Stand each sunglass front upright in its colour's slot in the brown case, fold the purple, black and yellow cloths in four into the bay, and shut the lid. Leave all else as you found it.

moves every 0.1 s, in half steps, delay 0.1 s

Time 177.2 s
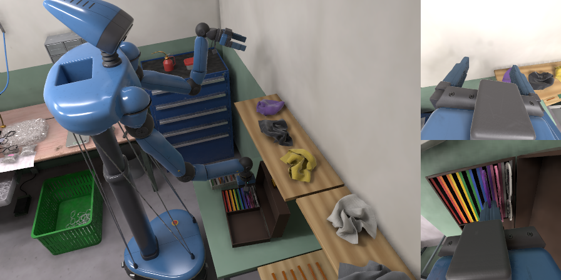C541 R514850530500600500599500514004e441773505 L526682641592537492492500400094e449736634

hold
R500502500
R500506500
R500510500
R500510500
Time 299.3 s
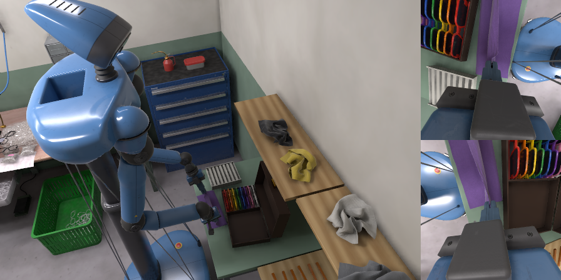C541 R471851489523589540591466522002e392765434 L454852536539587471409533477002e360764550

R476520494502500486500 L474520492506500486500
R478520494502500486500 L478522494506500488500
R482520496502500486500 L482522494506500488500
R484522496502500488500 L484522496504500488500
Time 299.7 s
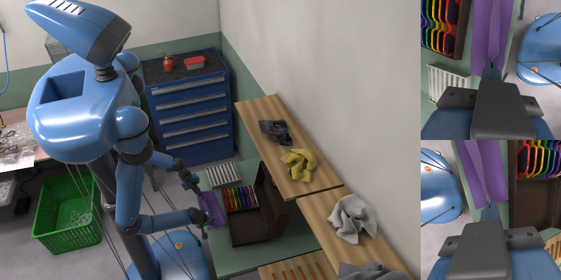C541 R466855488532585541588457521002e389763430 L450856534547585475412542478002e356762553

R488522498502500488500 L486520496504500488500
R492520498502500488500 L488520496504500490500
R494518498502500490500 L492518498504498492500
R494516498500500494500 L494514498504498492500
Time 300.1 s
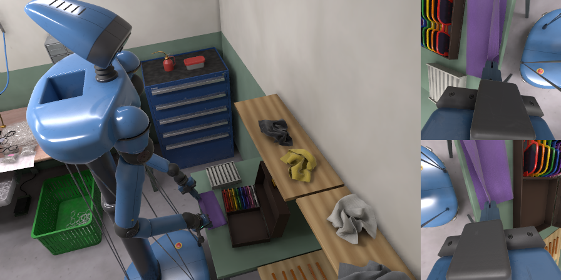C541 R464861488540581542583448521002e390762426 L446861533554581478416551479002e355761559

R496508500500500496500 L496508498
hold
hold
hold
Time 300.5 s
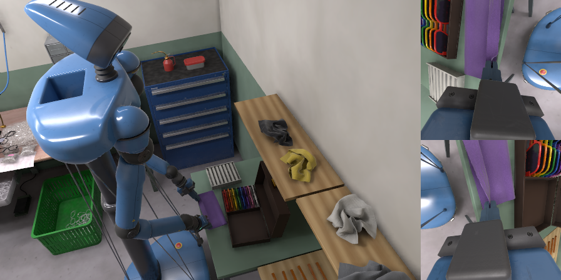C541 R463861488542580542582447521002e391762425 L446862533556580479417552479002e356761561

hold
R500502498500500500516 L502500502500500500516
hold
R500502500 L500500500
hold
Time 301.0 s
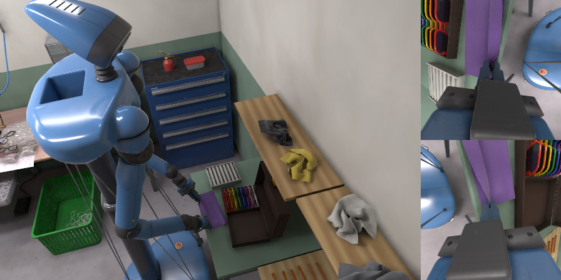C541 R463861488542580543582446521002e390762425 L446862533556580479417552479018e356761560

hold
hold
hold
hold
R492488494 L490488502
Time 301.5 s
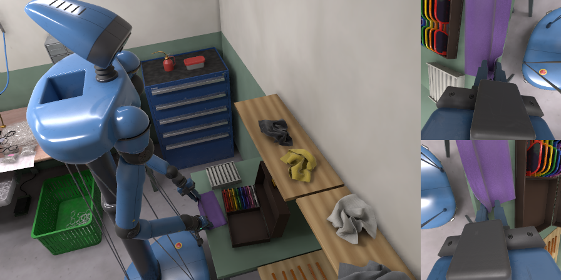C541 R463862488542580542582447521018e391762426 L446862533556580479417552479018e356761560

R486478488 L480478504
R482476484 L476476504
R480476486 L476476504
R480476486 L476476504
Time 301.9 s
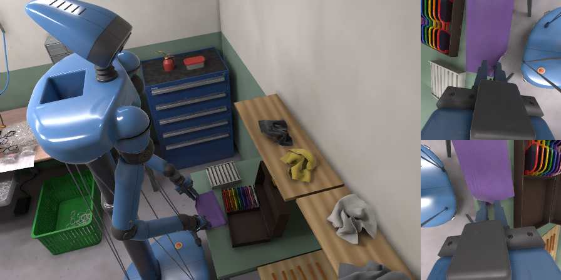C541 R460857485542581542582447521018e386760422 L442858534556580479417552479018e349758562

R484476488500502502504 L482476506
R492482500500506504500 L498478510496496502500
R498488512500512506500 L512482512494488504505
R504488518500518508500 L524482514494484504500
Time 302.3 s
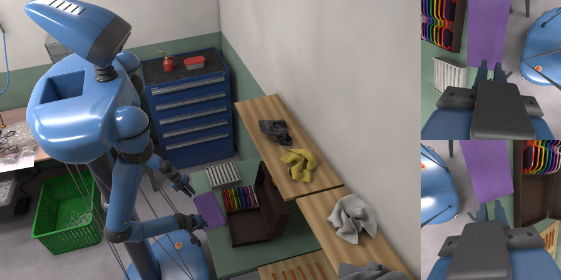C541 R457853484541581541584448518022e386758416 L440853536556580479418551476018e345756559

R506486520500522510500 L528480518492482506504
R504486522500522510500 L528476522490480506500
R502484526500524510500 L528474522490480506505
R503484530500526510505 L528474524490478508500
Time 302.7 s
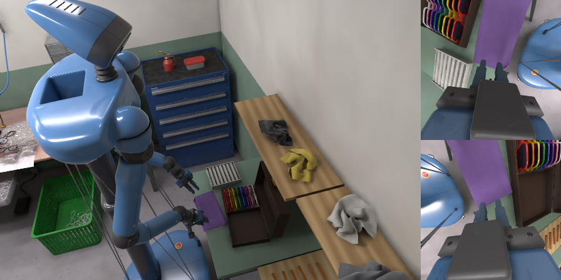C541 R458850488541584535588454506022e393759413 L445849540555581481419546463023e346757553

R503486532500528512504 L530472527490476508500
R503486532500530514500 L535470529490476508500
R501486534500530514500 L536468529488474508504
R501488536500530514500 L535468531488472508500
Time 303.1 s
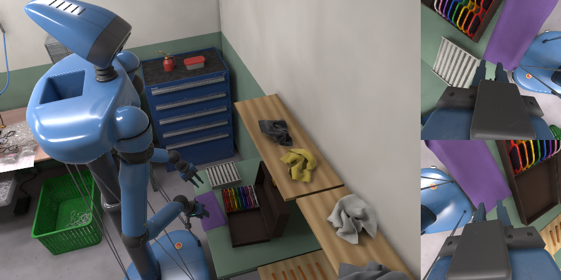C541 R458847495540588526592462487027e401762415 L452842545553583484425538446024e349759547

R501490538500530516503 L535466533488472508500
R499490540500530516500 L535466533488472508500
R499490542500532516506 L535466533488472510504
R499492540498534516500 L533466535488472510500
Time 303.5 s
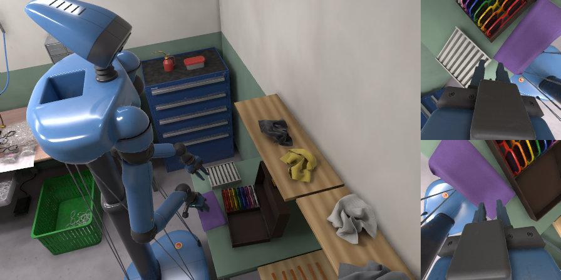C541 R458844504535592517589474462031e409766426 L460834553550585488438526426032e357762543

R499494540498532516500 L535464537488472508500
R499496542500532514500 L533464537488472508500
R497496542500532514504 L531464537488472510504
R495496542500532516500 L531466537488472510500
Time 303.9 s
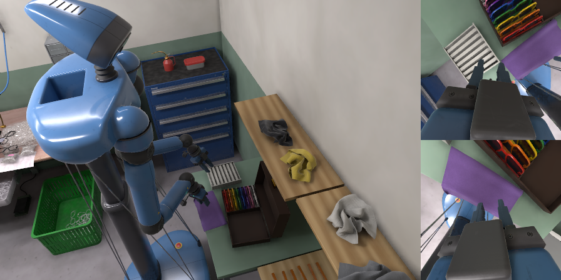C541 R458843514527596508579483441036e414769438 L468826562547588490455514412036e366765543

R495498542500532516500 L531466537488472508500
R497500540500530514500 L527468536488474508500
R497500538500528514504 L527468536488476508504
R497500538500528514500 L527470534492482506500
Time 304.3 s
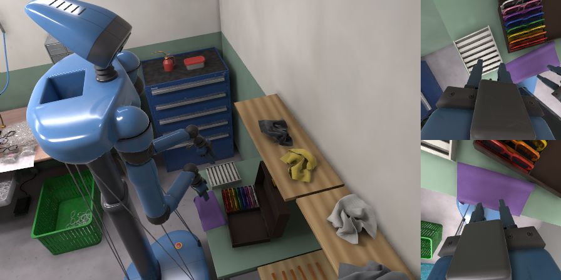C541 R457843523517598503564491423040e419769449 L474819570543590491474503404040e376768545

R495502536500528512500 L525470534496490504500
R495502534500526512500 L523472532498496502500
R495502532500524512503 L521474532500498500503
R497502530500522510500 L518476528
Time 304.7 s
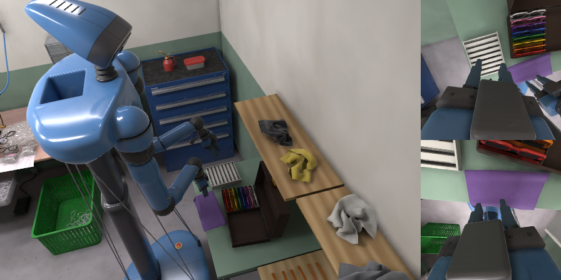C541 R456843531508600500547497412043e423768459 L479812577541591491481499402043e385769548

R496502528500520508500 L516478526
R496502524500518508500 L514480524
R496502520500514508500 L512484520
R498500512500508504500 L508490512
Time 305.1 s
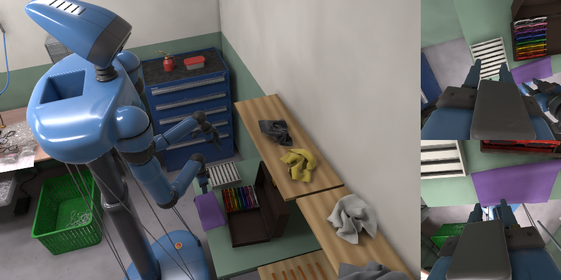C541 R455844536502600500535499406043e425767464 L482808582541591491481499402043e389769550

R498498504502504502504 L502496502500500500504
hold
R500500498500500500500
hold
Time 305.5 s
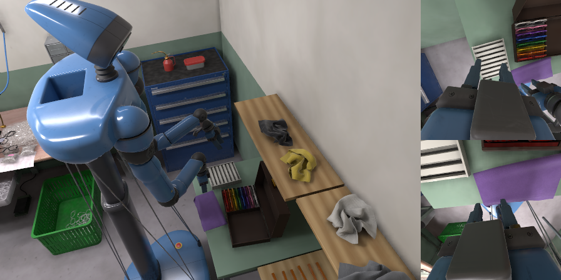C541 R455844538500600500530500405047e425767465 L484807584541591491481499402043e391769551

R500500500500500500497 L500500500500500500504
L500500502500500500497
hold
hold
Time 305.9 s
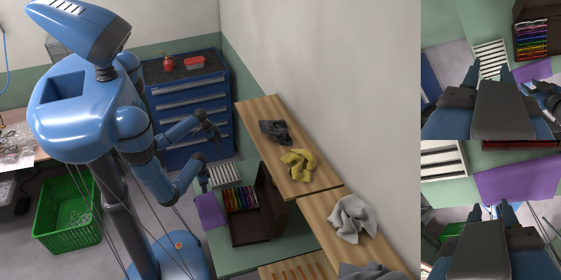C541 R455844537500600500530500405047e426767465 L483807584541591491481499402047e391769551

hold
R494510498
R490524496
R488532494
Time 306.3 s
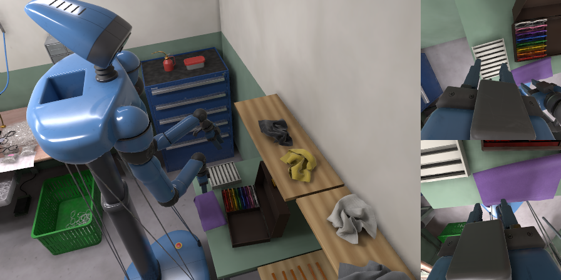C541 R454846537500600500530500405044e425767466 L483807584541591492481500402044e391769551

R486536494
R488542494
R490544494
R492542496
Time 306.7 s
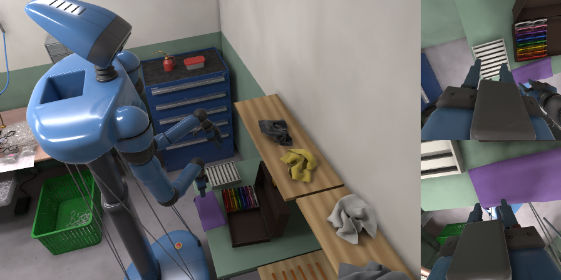C541 R452853536500600500530500405044e425767466 L483807584541591492481500402044e391769551

R494540498
R496534500
R498528500
R500514500
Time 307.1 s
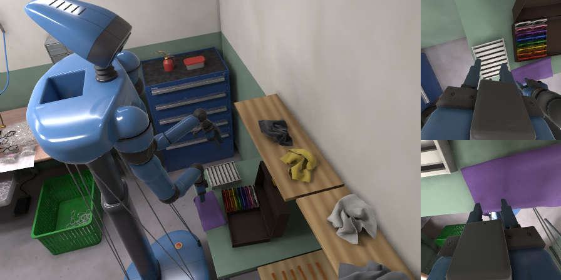C541 R450863536500600500530500405044e427766470 L483807584541591492481500402044e391769551

hold
hold
hold
hold
R500502500
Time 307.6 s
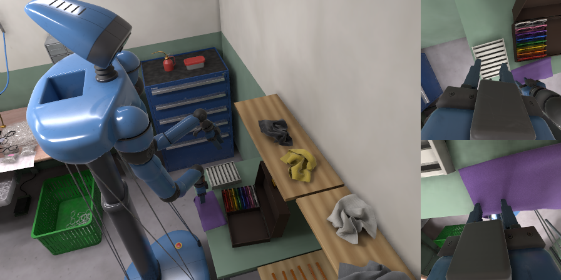C541 R450864535500600500530500405044e427766471 L483807584541591492481500402044e391769551

R500504500
R500504500
R498504500
R498504500
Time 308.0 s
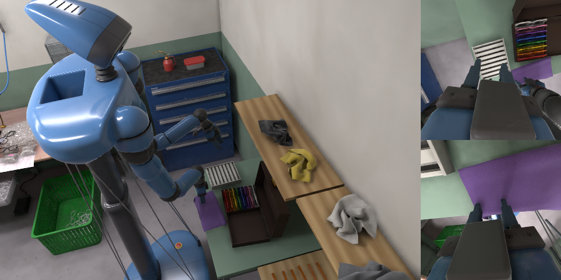C541 R450865536500600500530500405044e427765471 L483807584541591491481499402044e391769551

R500504500
R500504500
R500504500
R502506500
R508504500
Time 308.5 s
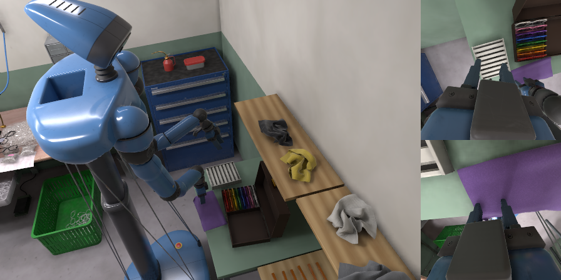C541 R450866536500600500530500405044e427765472 L483807584541591492481500402044e391769551

R512504502
R512504502
R512504502
R512504502
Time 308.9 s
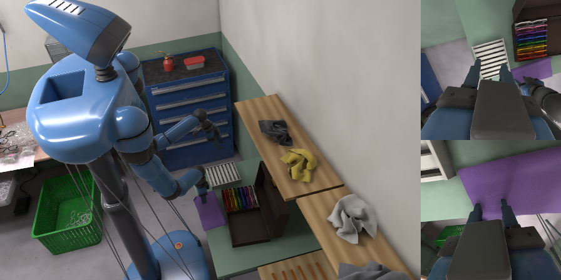C541 R452866536499600500531500405044e428765473 L483807584541591492481500402044e391769551

R512504500
R512504500
R512504500
R512504502
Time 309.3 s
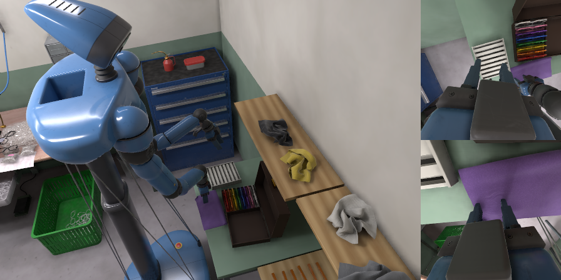C541 R454866537499600500531500405044e429764474 L483807584541591492481500402044e391769551

R512504502
R512504500
R510504500
hold
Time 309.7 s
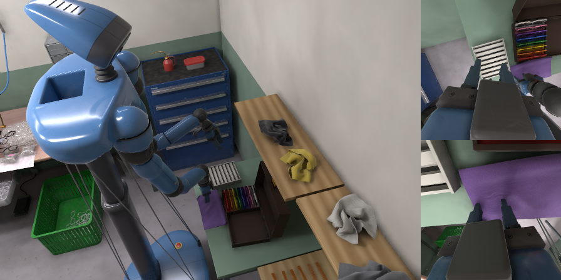C541 R457866537499600500530500405044e430764476 L483807584541591492481500402044e391769551

hold
R502504498
hold
R502494496
R502478494500502498500
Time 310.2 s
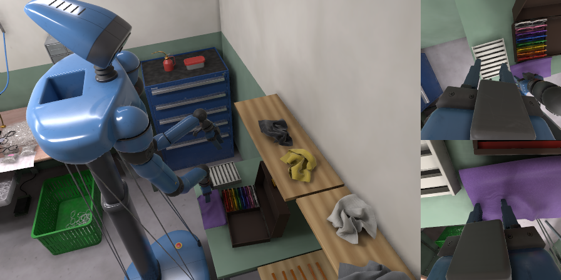C541 R457866538500600500530500405044e431763476 L483807584541591492481500402044e391769551

R506464486500504498504
R510456474500506500500
R513460462498508500509
R519470450498508500500
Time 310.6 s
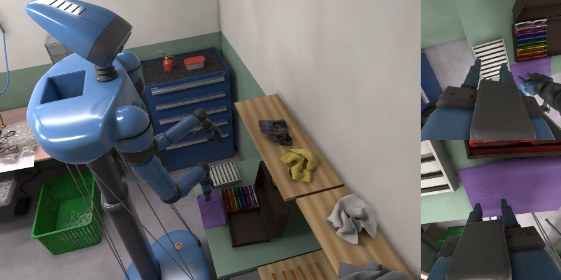C541 R459858533500600500527500404044e428766468 L483807584541591491481499402044e391769551

R521480444500508500509
R521488444500508500500
R519498452500506500503
R515510462498504500500
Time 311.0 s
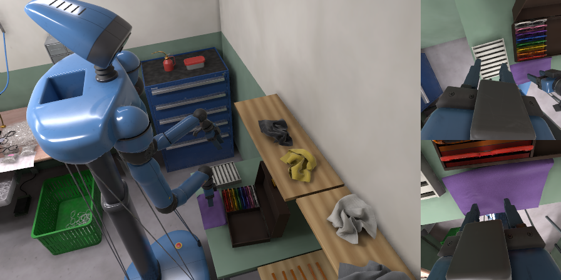C541 R464854520500600500521500402060e424769456 L483807584541591491481499402044e391769551

R510514476498504498500
L500500500
hold
R500500500
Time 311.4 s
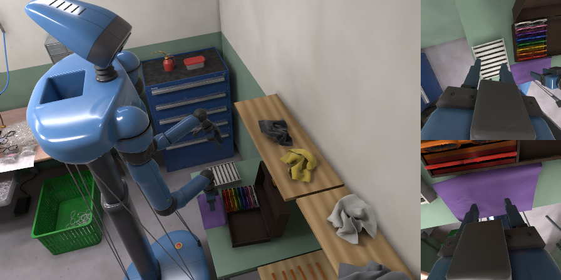C541 R465856517501600500519500402060e423769455 L483807584541591491481499402044e391769551

hold
hold
hold
R500500498
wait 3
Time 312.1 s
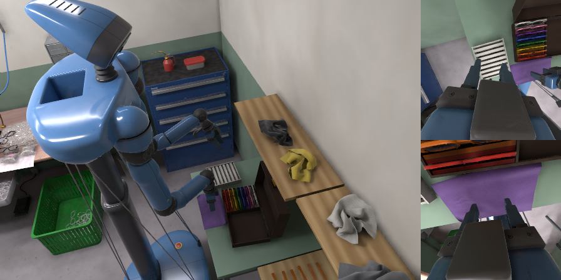C541 R465856517501600500519499402060e423769455 L483807584541591491481499402044e391769551

R500510500500498500503
R502520502500498500497
R502528504500498500500
R502530504500496500493
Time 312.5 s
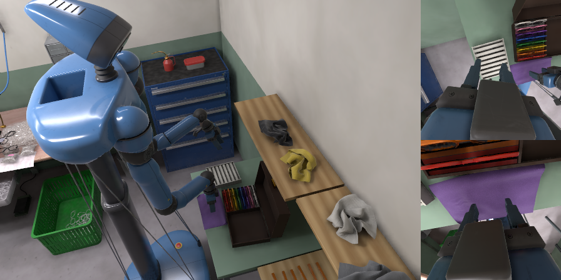C541 R466860517501600500520499402063e425768457 L483807584541591492481500402044e391769551

R500528502
R500522502500498500500
R500512500
R500504500
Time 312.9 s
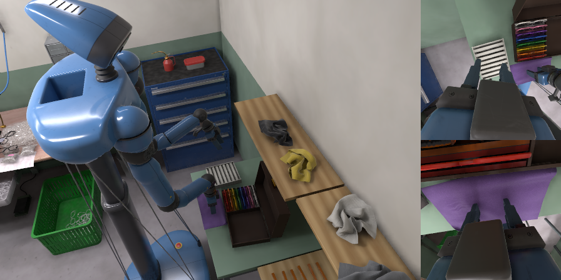C541 R466865518501600499522499403055e426768460 L484807584541591492481499402044e391769551

hold
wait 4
R500504500
R500506500
R500506500
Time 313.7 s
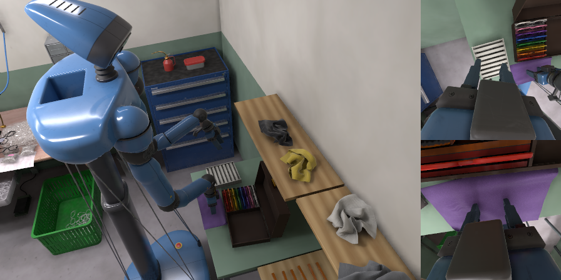C541 R466866518501600499522499403055e427768460 L483807584541591491481499402044e391769551

R500506500
R500506500
R500506500500500500492
hold
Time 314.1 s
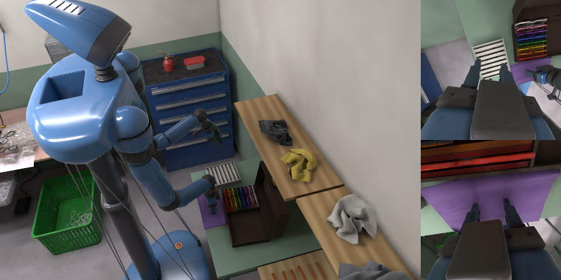C541 R466866518501600500522500403055e427768460 L483807584541591492481500402044e391769551

hold
hold
hold
hold
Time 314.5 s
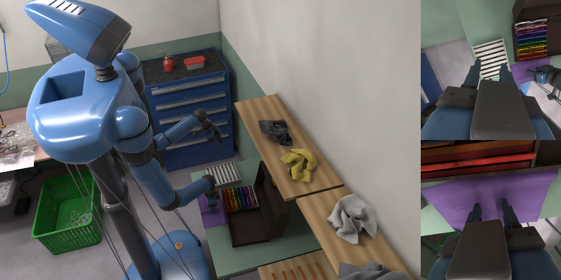C541 R466866518500600500523500403047e427768461 L483807584541591491481500402044e391769551

R498504498500500500493
hold
R500506498
hold
R498506496498500500493
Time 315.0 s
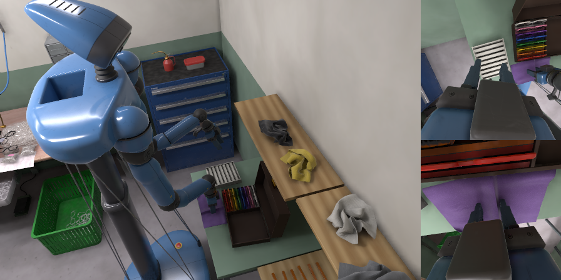C541 R466866518500600500523500403040e427768460 L483807584541591492481500402044e391769551

hold
hold
R498506498500500500500
R498506498500500500493
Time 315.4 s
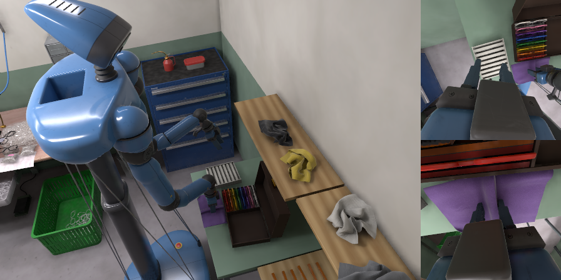C541 R466866518500600500523500403034e427768461 L483807584541591492481500402044e391769551

hold
hold
R500506496
R500506496498500500493
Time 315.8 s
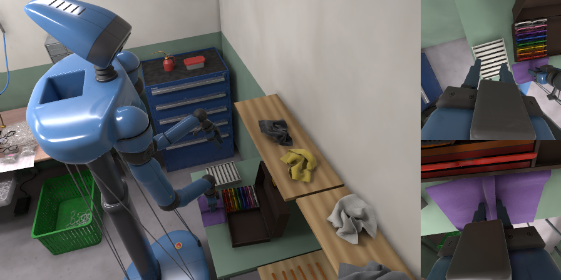C541 R466866518500600500523500403027e427768460 L483807584541591492481500402044e391769551

hold
R498506498500500500500
hold
R498506496500500500493
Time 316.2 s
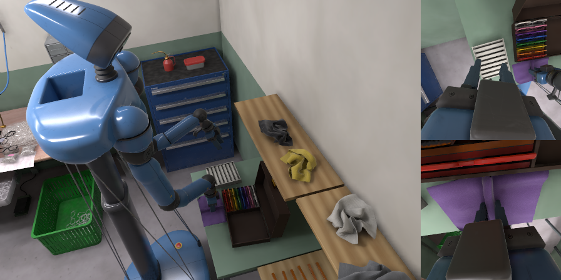C541 R466866518501600500523500403020e427768461 L483807584541591492481500402044e391769551

hold
hold
hold
R498506498498500500493
hold
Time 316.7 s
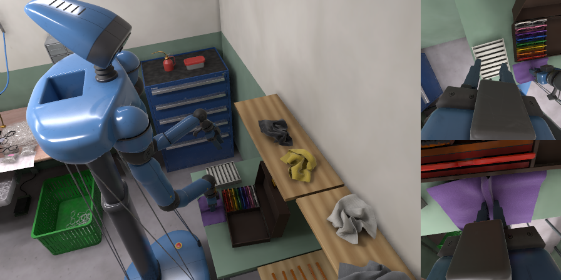C541 R466866518501600500523499403012e427768460 L483807584541591492481500402044e391769551

hold
hold
R498506498500500500494
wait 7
R498490500
R500474500
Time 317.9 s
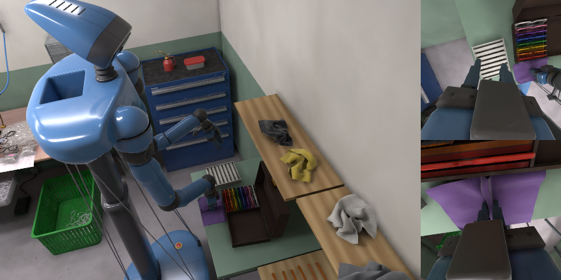C541 R466866518501600499523499403012e426768460 L483807584541591492481500402044e391769551

R500464500
R498464498
R500464500
R500462500500500502500
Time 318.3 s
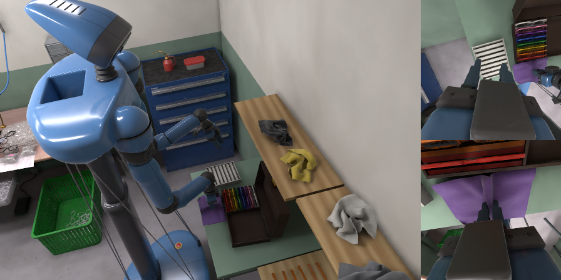C541 R466858518501600500523499403012e424769456 L483807584541591491481499402044e391769551

R500462500
R500464500
R500464500
R500464500
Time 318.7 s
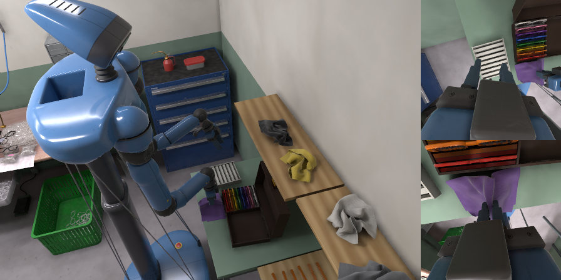C541 R466850518500600500523500403012e423769454 L484807584541591491481499402044e391769551

R500464500
R500464500
R502468498
R502474496
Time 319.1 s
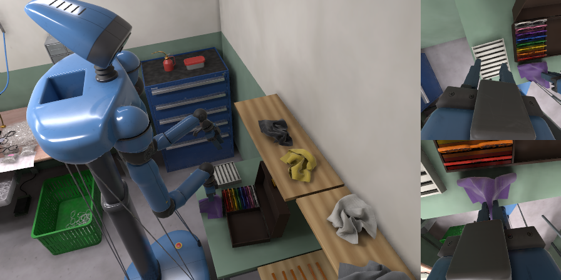C541 R466842518500600500523500403012e422769452 L483807584541591491481499402044e391769551

R504474494
R506472492
R510472490500496500500
R514470488500490500500
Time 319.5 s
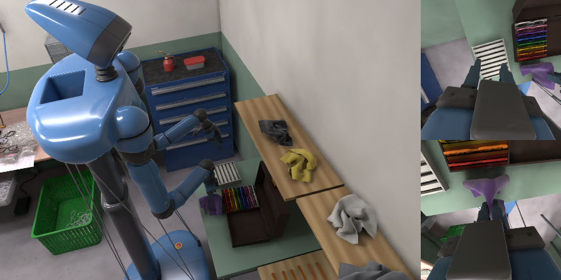C541 R467836516500600500523500403012e421769451 L483807584541591491481499402044e391769551

R518470484500482500500
R522472482500478500500
R528476480500476500500
R532480477500474500500
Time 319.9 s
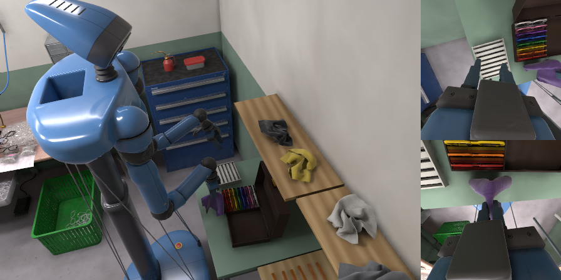C541 R471829512500600500537500407012e421769450 L483807584541591491481499402044e391769551

R534484475500472500500
R536486473500472500500
R540488473500470500500
R542492471498470498500
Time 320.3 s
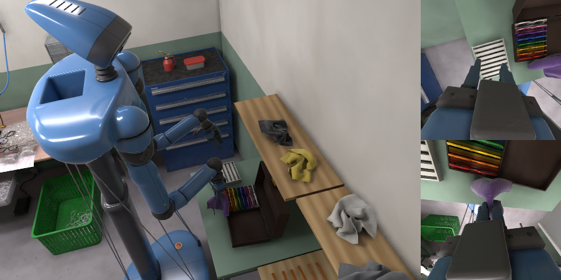C541 R479826507499600501556501417012e422769451 L483807584541591491481499402044e391769551

R541496469498470498500
R542498471500470500500
R542498471500470500500
R544500471500470500500
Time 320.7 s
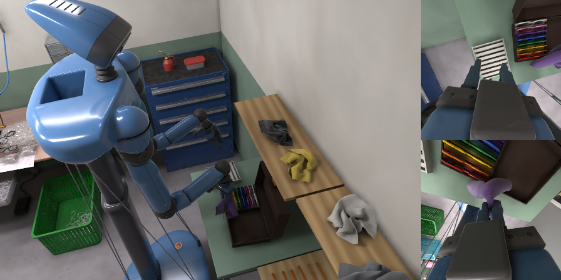C541 R489825500499600501574501433012e426769452 L483807584541591491481499402044e391769551

R544502471500470500500
R544502473500470498500
R544504475498470498500
R544506477498470500500
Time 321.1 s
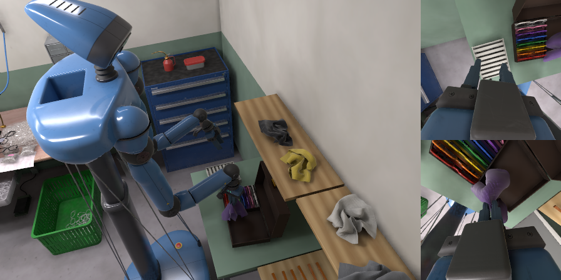C541 R497825495499600501586501449008e429768453 L483807584541591491481499402044e391769551

R544506479500470500500
R544506481500472498500
R542508481500472498495
R540510483500472500500
